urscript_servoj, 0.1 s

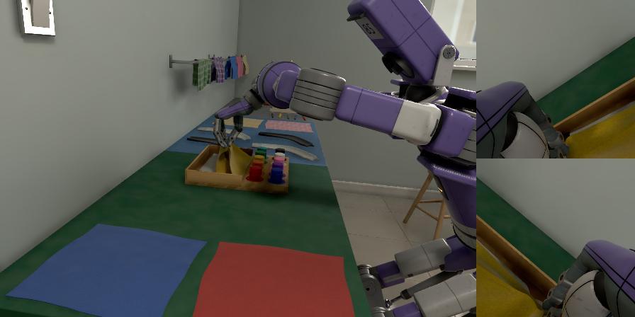R joints 124 54 -81 92 70 -58 31, 665 -234 86, 8 6 -100, 98 19 9, 0, tips 15 36 123, 21 47 125, 4 44 123, -12 47 122. L joints 140 9 -95 84 61 -85 82, 634 -46 121, 8 6 -100, -99 -12 -8, 0, tips 15 -37 122, 21 -43 123, 4 -48 126, -13 -47 122. Torso joints 237. Base. Camera 460 949 385, 13 -95 -29, -99 -15 6
servoj([2.1670, 0.9483, -1.4053, 1.6030, 1.2195, -1.0164, 0.5394]) # right
rq_move(255) # right
set_thumb([0.015, 0.036, 0.123]) # right
set_index([0.021, 0.047, 0.125]) # right
set_middle([0.004, 0.044, 0.123]) # right
set_ring([-0.012, 0.047, 0.122]) # right
servoj([2.4422, 0.1629, -1.6576, 1.4628, 1.0568, -1.4768, 1.4373]) # left
rq_move(255) # left
set_thumb([0.015, -0.037, 0.122]) # left
set_index([0.021, -0.043, 0.123]) # left
set_middle([0.004, -0.048, 0.126]) # left
set_ring([-0.013, -0.047, 0.122]) # left
set_torso([0.237])
set_base([0.000, 0.000, 0.0000])

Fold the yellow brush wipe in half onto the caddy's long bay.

servoj([2.1519, 0.9392, -1.4124, 1.6092, 1.1465, -1.0028, 0.6128]) # right
set_thumb([0.020, 0.073, 0.103]) # right
set_index([0.018, 0.023, 0.111]) # right
set_middle([0.006, 0.034, 0.118]) # right
servoj([2.4185, 0.1760, -1.6701, 1.4470, 1.0108, -1.4109, 1.4008]) # left
set_thumb([0.021, -0.071, 0.103]) # left
set_index([0.018, -0.024, 0.111]) # left
set_middle([0.005, -0.034, 0.118]) # left
